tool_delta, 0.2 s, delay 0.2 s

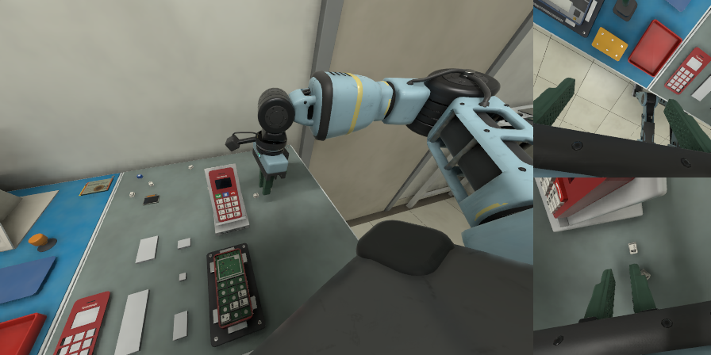R -5 350 338, -11 99 -4, -33 1 94, 20. L -454 190 -70, 0 100 0, 82 0 57, 110. Base. Head -35 43. Camera 403, 0 68 73, 100 0 0

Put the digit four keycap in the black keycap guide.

R507516520499501502500 L500500500 B500500500
